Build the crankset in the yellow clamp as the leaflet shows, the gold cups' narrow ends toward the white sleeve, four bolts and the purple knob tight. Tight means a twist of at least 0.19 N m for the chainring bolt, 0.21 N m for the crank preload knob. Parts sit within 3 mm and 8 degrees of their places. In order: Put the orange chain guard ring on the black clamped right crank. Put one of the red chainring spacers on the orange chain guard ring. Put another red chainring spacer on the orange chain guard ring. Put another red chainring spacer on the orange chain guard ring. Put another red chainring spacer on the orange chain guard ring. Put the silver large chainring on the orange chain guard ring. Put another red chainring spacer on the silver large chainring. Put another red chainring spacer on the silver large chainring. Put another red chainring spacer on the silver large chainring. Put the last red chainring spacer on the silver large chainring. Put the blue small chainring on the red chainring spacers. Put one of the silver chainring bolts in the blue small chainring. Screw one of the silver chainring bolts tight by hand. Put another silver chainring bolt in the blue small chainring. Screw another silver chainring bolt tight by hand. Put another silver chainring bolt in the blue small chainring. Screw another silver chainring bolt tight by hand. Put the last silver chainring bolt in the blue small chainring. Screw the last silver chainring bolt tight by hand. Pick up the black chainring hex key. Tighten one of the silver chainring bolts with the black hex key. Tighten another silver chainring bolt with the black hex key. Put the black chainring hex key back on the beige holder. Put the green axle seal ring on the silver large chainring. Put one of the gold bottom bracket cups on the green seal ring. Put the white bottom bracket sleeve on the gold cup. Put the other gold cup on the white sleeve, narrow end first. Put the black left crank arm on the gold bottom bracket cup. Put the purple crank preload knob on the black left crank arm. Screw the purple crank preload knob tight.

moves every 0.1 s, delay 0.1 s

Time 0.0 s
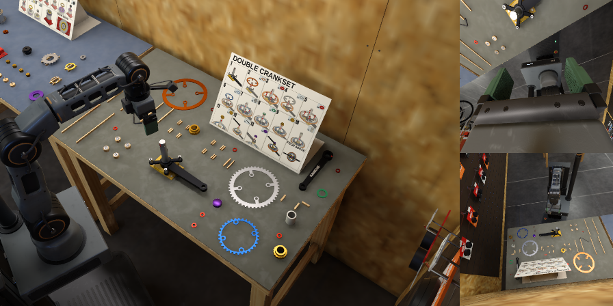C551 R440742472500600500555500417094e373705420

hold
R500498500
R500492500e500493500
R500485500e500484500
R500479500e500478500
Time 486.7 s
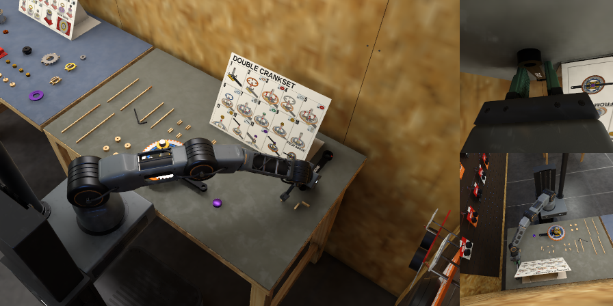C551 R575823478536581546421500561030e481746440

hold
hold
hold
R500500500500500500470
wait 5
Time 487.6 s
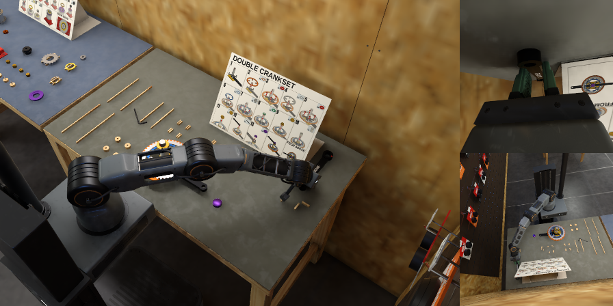C551 R575823478536581546421500562019e481746440

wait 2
R500499500
R499497500
R499494499
R499491499
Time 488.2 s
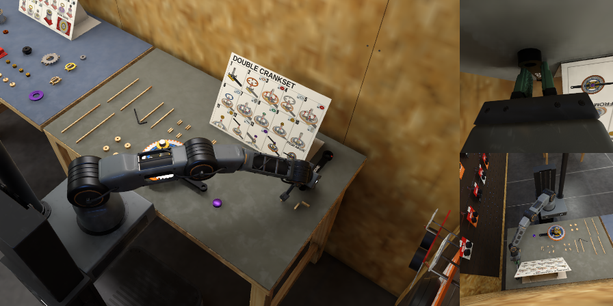C551 R574823478536581546421500561018e481745440

R499490498
R499489498
R499489499
R499491499
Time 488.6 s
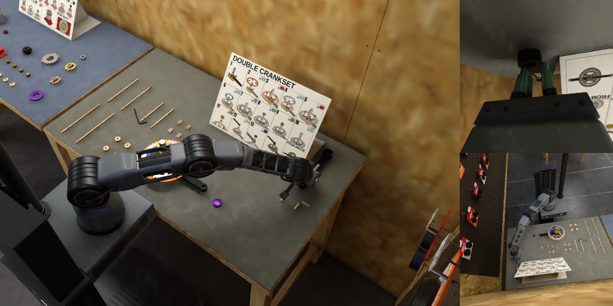C551 R574819477536581546421500562018e481741439

hold
R500498499
R500498500
hold
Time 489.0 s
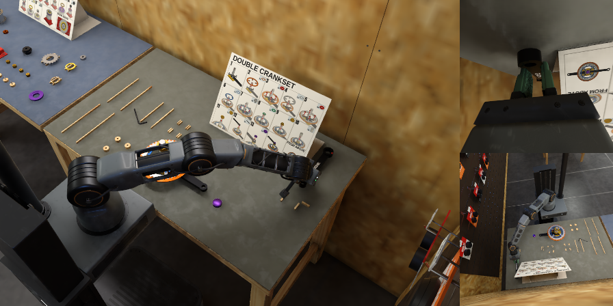C551 R574817477536581546421500561018e481739439

hold
hold
R496498495
R492495490
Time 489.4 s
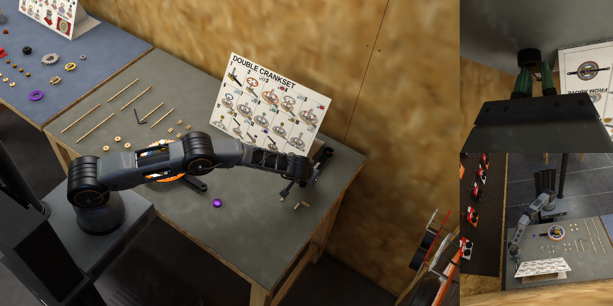C551 R573817476536581546421500561018e480738439

R487493482
R482493477
R478494471
R474495467
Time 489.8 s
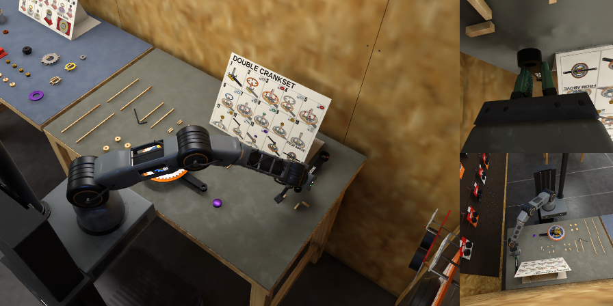C551 R567814469536581546421500562018e479729436

R473497464
R472499464
R471500466
R469500469
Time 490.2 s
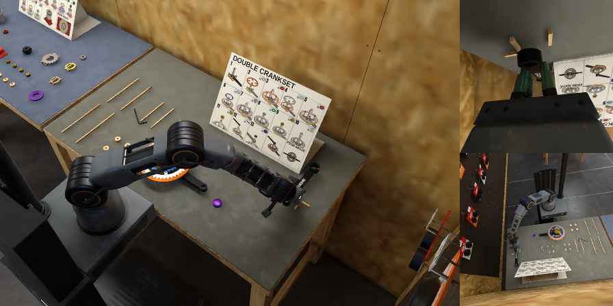C551 R555813452536581546421500562018e474715427

R469500476
R468500484
R469500495
R469500503
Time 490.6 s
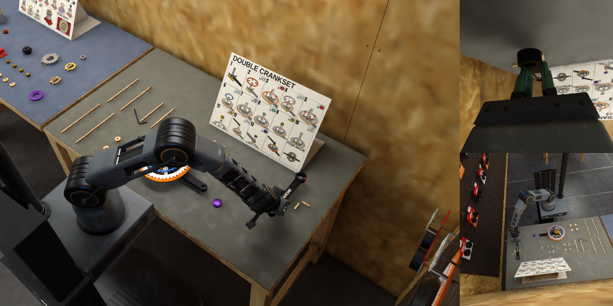C551 R543813445536581546421500562018e470708423

R468501511
R468502517501499499500
R471505517
R476508515
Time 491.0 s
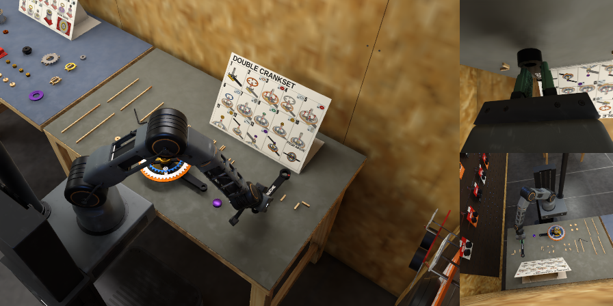C551 R528814450536581546421500561018e465701426

R485511510
R491513506
R496513502
R499510501
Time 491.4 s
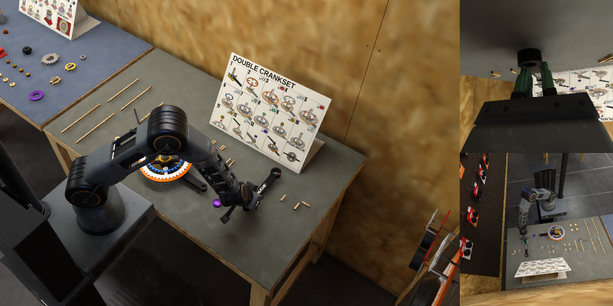C551 R523819453536581546421500561018e466703428

R500506500
hold
hold
R500499500
hold
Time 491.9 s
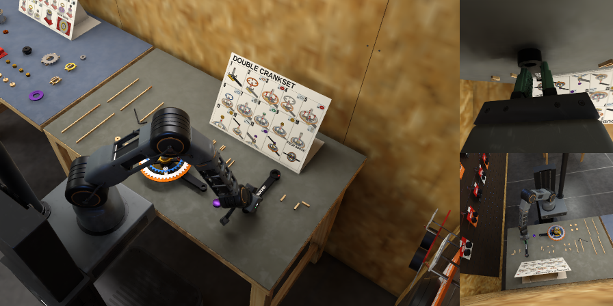C551 R523821453536581546421500561018e467704428

R500501500
R500503500
R500505500
R500505500
R500504500
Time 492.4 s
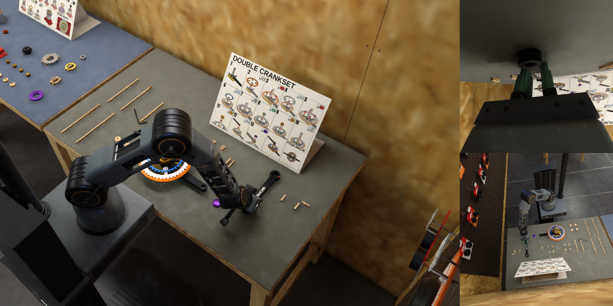C551 R523823453536581546421500561018e468705428

R500499500
hold
hold
hold
hold
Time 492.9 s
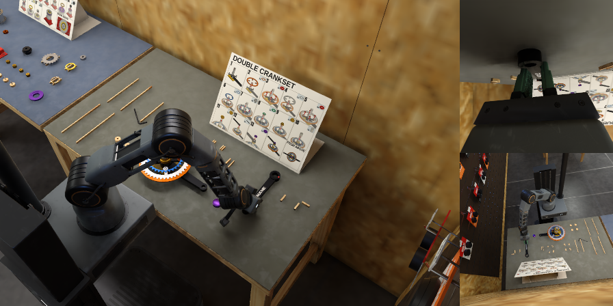C551 R523823453536581546421500561018e468705428

hold
R500500500500500500516
hold
hold
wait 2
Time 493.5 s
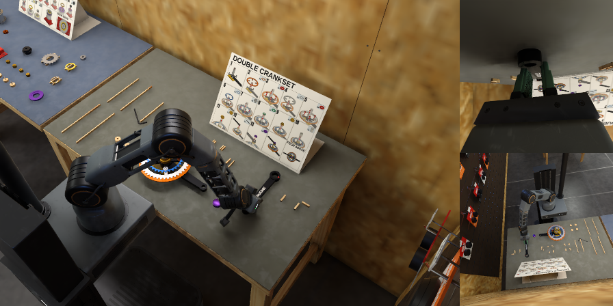C551 R523823453536581546421500561028e468705428

hold
hold
hold
R500491500
R500480500
